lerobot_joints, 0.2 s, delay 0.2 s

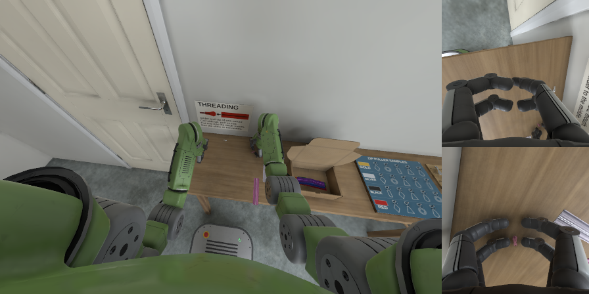R joints -6 21 23 54 139 121 -62, 589 -141 1, 0 0 -100, -89 -46 0, 18, tips 18 -17 131, 18 17 131, -18 17 131, -18 -17 131. L joints -5 -20 50 86 133 127 -50, 493 169 75, 25 0 -97, 95 -16 25, 0, tips 0 -1 147, 18 -11 108, -18 -11 109, -18 12 109. Torso joints 714. Base. Camera 103 10 748, 54 7 -84, 13 -99 0
{"right_j1.pos": -6.3, "right_j2.pos": 20.7, "right_j3.pos": 23.0, "right_j4.pos": 54.3, "right_j5.pos": 138.7, "right_j6.pos": 120.8, "right_j7.pos": -62.2, "right_grip.pos": 14, "right_thumb_x.pos": 18.4, "right_thumb_y.pos": -17.0, "right_thumb_z.pos": 130.9, "right_index_x.pos": 18.4, "right_index_y.pos": 16.8, "right_index_z.pos": 131.0, "right_middle_x.pos": -18.4, "right_middle_y.pos": 16.9, "right_middle_z.pos": 130.6, "right_ring_x.pos": -18.4, "right_ring_y.pos": -16.9, "right_ring_z.pos": 130.6, "left_j1.pos": -4.8, "left_j2.pos": -19.8, "left_j3.pos": 49.9, "left_j4.pos": 86.4, "left_j5.pos": 133.4, "left_j6.pos": 127.2, "left_j7.pos": -50.2, "left_grip.pos": 0, "left_thumb_x.pos": -0.1, "left_thumb_y.pos": -0.5, "left_thumb_z.pos": 146.6, "left_index_x.pos": 18.4, "left_index_y.pos": -11.0, "left_index_z.pos": 108.2, "left_middle_x.pos": -18.4, "left_middle_y.pos": -11.5, "left_middle_z.pos": 108.6, "left_ring_x.pos": -18.4, "left_ring_y.pos": 11.5, "left_ring_z.pos": 108.7, "t1.pos": 714.2, "forward.pos": 0.0, "left.pos": 0.0, "turn_left.pos": 0.0}

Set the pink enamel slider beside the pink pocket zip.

{"right_j1.pos": -6.3, "right_j2.pos": 20.7, "right_j3.pos": 23.0, "right_j4.pos": 54.3, "right_j5.pos": 138.7, "right_j6.pos": 120.8, "right_j7.pos": -62.2, "right_grip.pos": 5, "right_thumb_x.pos": 18.4, "right_thumb_y.pos": -12.0, "right_thumb_z.pos": 130.9, "right_index_x.pos": 18.4, "right_index_y.pos": 10.0, "right_index_z.pos": 131.0, "right_middle_x.pos": -18.4, "right_middle_y.pos": 10.6, "right_middle_z.pos": 130.6, "right_ring_x.pos": -18.4, "right_ring_y.pos": -10.5, "right_ring_z.pos": 130.7, "left_j1.pos": -4.8, "left_j2.pos": -19.8, "left_j3.pos": 49.9, "left_j4.pos": 86.4, "left_j5.pos": 133.4, "left_j6.pos": 127.2, "left_j7.pos": -50.2, "left_grip.pos": 0, "left_thumb_x.pos": 0.0, "left_thumb_y.pos": -0.4, "left_thumb_z.pos": 146.7, "left_index_x.pos": 18.4, "left_index_y.pos": -10.9, "left_index_z.pos": 108.1, "left_middle_x.pos": -18.4, "left_middle_y.pos": -11.5, "left_middle_z.pos": 108.9, "left_ring_x.pos": -18.4, "left_ring_y.pos": 11.5, "left_ring_z.pos": 108.9, "t1.pos": 714.2, "forward.pos": 0.1, "left.pos": 0.1, "turn_left.pos": 0.0}
